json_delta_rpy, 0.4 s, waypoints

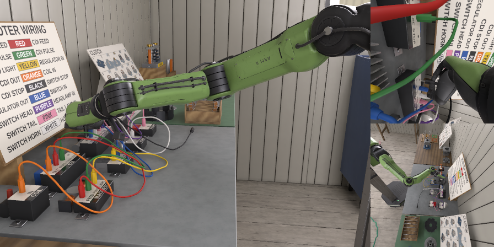R 385 -713 79, -46 -71 -53, 82 -57 4, 1, tips 17 34 106, 19 56 108, 7 45 63, -10 43 56. Base. Camera 794 157 358, -64 -71 -28, -74 67 0

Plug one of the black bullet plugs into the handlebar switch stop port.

{"arm": {"position": {"x": 0.6, "y": 0.4, "z": -5.2}, "rotation": {"roll": 1.0, "pitch": -0.8, "yaw": -1.1}, "thumb": {"thumb_x": 0.9, "thumb_y": 4.9, "thumb_z": -2.2}, "index": {"index_x": 0.8, "index_y": -5.2, "index_z": -2.6}, "middle": {"middle_x": 0.0, "middle_y": -0.9, "middle_z": 0.4}, "ring": {"ring_x": 0.1, "ring_y": -1.7, "ring_z": 1.6}}, "base": {"forward": 0.2, "left": 0.0, "turn_left": 0.0}}
